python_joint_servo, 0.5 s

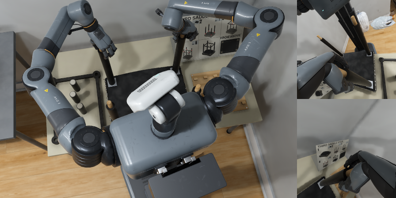R joints 80 80 -88 109 -109 92 -54, 487 -292 464, -4 10 -99, 20 -97 -10, 45, tips 17 16 124, 26 78 125, 6 78 125, -15 78 121. L joints 77 39 -81 59 -61 92 62, 551 75 463, 10 6 -99, 86 49 12, 44, tips 16 -17 124, 26 -77 125, 6 -78 125, -15 -78 121. Torso joints 687. Base. Camera -111 105 1550, 32 -12 -94, -37 -93 0
right.servo_j([1.403, 1.388, -1.527, 1.908, -1.905, 1.609, -0.941])
right.gripper.move(0.045)
right.move_thumb(0.017, 0.016, 0.124)
right.move_index(0.026, 0.078, 0.125)
right.move_middle(0.006, 0.078, 0.125)
right.move_ring(-0.015, 0.078, 0.121)
left.servo_j([1.351, 0.686, -1.405, 1.028, -1.068, 1.607, 1.077])
left.gripper.move(0.044)
left.move_thumb(0.016, -0.017, 0.124)
left.move_index(0.026, -0.077, 0.125)
left.move_middle(0.006, -0.078, 0.125)
left.move_ring(-0.015, -0.078, 0.121)
torso.move(0.687)
base.move(0.000, 0.000, 0.000)

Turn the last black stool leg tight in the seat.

right.servo_j([1.335, 1.694, -1.541, 2.084, -1.968, 0.952, -2.024])
right.gripper.move(0.032)
right.move_thumb(0.017, 0.020, 0.124)
right.move_index(0.026, 0.070, 0.125)
right.move_middle(0.006, 0.068, 0.125)
right.move_ring(-0.015, 0.068, 0.121)
left.servo_j([1.258, 1.004, -1.387, 1.457, -1.115, 0.973, 2.144])
left.gripper.move(0.018)
left.move_thumb(0.017, -0.024, 0.124)
left.move_index(0.026, -0.070, 0.125)
left.move_middle(0.006, -0.072, 0.125)
left.move_ring(-0.014, -0.067, 0.121)
torso.move(0.691)
